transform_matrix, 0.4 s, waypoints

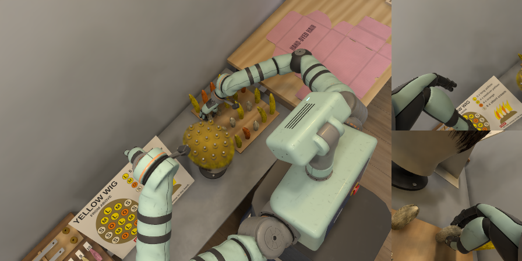R 543 -100 61, -1 0 -100, 52 86 -1, 17, tips 13 26 104, 20 57 105, 5 55 104. L 419 275 540, 0 0 -100, -100 0 0, 81, tips 13 10 103, 18 -89 104, 3 -90 105. Base. Camera 93 340 1302, 34 -26 -91, -78 -61 -12
right matrix: -0.857 0.515 -0.006 0.543 0.515 0.857 -0.002 -0.100 0.004 -0.005 -1.000 0.061; gripper: 0.017; thumb: 0.013 0.026 0.104; index: 0.020 0.057 0.105; middle: 0.005 0.055 0.104
left matrix: 0.001 -1.000 -0.001 0.419 -1.000 -0.001 -0.001 0.275 0.001 0.001 -1.000 0.540; gripper: 0.081; thumb: 0.013 0.010 0.103; index: 0.018 -0.089 0.104; middle: 0.003 -0.090 0.105
base: 0.000 0.000 0.000

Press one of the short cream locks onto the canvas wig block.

right matrix: -0.858 0.514 -0.006 0.543 0.514 0.858 -0.002 -0.100 0.004 -0.005 -1.000 0.068; gripper: 0.000; thumb: 0.015 0.046 0.096; index: 0.019 0.045 0.102; middle: 0.005 0.045 0.101
left matrix: 0.001 -1.000 0.000 0.419 -1.000 -0.001 -0.001 0.275 0.001 0.000 -1.000 0.540
